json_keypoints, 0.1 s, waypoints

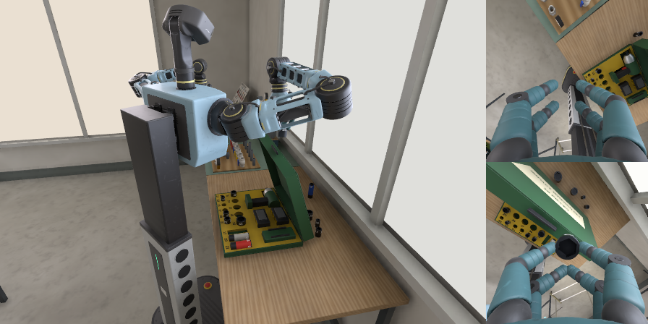R 328 -198 473, -5 -14 -99, 12 -98 14, 28, tips 19 -21 130, 19 23 131, -19 5 125, -19 -5 126. L 331 300 437, 0 0 -100, 34 -94 0, 24, tips 19 20 131, 19 -20 131, -19 -20 131, -19 20 131. Base. Camera -451 -784 812, 63 64 -45, 71 -70 -1
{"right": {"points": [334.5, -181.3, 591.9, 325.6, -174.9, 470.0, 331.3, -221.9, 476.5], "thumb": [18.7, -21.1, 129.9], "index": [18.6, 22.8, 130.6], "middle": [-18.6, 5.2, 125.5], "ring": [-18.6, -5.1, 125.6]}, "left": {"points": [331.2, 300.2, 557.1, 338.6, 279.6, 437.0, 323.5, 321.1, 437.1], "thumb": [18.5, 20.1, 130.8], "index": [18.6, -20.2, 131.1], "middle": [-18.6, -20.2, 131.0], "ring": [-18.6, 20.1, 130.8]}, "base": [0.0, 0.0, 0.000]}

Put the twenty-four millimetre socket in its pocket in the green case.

{"right": {"points": [311.5, -131.3, 585.4, 302.4, -130.2, 464.6, 300.8, -163.4, 469.1], "thumb": [18.6, 2.8, 119.9], "index": [18.6, -15.1, 110.6], "middle": [-18.6, -13.6, 113.6], "ring": [-18.6, 13.8, 113.6]}, "left": {"points": [330.3, 299.7, 557.1, 338.0, 278.7, 437.1, 322.9, 320.9, 437.2], "index": [18.6, -20.7, 130.8], "middle": [-18.6, -20.6, 130.8], "ring": [-18.6, 20.9, 130.3]}, "base": [0.0, 0.0, 0.001]}
